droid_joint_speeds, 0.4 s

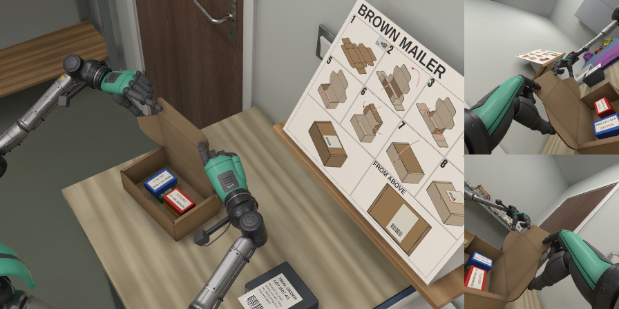R joints 57 49 -40 79 143 -55 -89, 609 -152 998, 35 71 -61, 7 63 78, 63, tips 13 -7 124, 16 99 126, 6 44 74, -10 40 66, -21 39 60. L joints 45 13 -3 84 -87 72 111, 609 74 1003, 35 -71 -61, -8 63 -77, 62, tips 13 6 124, 16 -99 126, 6 -44 74, -10 -40 67, -21 -40 60. Torso joints 211. Base. Camera 33 -893 2083, 44 51 -74, 75 -66 -1

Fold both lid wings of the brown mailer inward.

[-0.81, -0.19, 0.70, 0.53, -0.13, 0.63, 0.43, 0.36, 0.002, 0.003, 0.001, 0.000, 0.000, 0.000, 0.000, 0.000, 0.000, 0.000, 0.000, 0.000, 0.000, 0.000, 0.000, -0.50, -0.07, -0.01, 0.49, 0.02, -0.75, 0.49, 0.35, 0.003, 0.001, -0.001, -0.003, 0.001, -0.001, 0.000, 0.000, 0.000, 0.000, 0.000, 0.000, 0.000, 0.000, 0.000, -0.002, 0.000, 0.000, 0.000]
